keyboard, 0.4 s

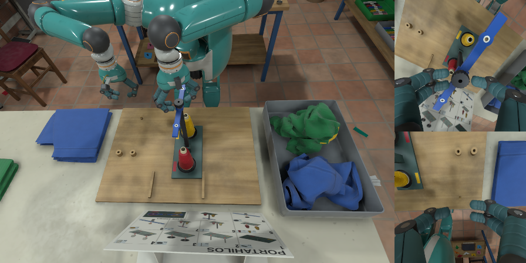R -317 581 567, 0 100 -1, -100 0 2, 32, tips 0 -26 130, 12 24 131, -12 24 131. L -86 493 438, 0 100 0, 91 0 42, 35, tips 0 27 129, 12 -26 130, -12 -26 130. Base. Camera 1622, -5 83 56, 100 6 0

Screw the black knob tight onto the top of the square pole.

L> x12 thumb 0 -8 0 index 0 5 0 middle 0 5 0
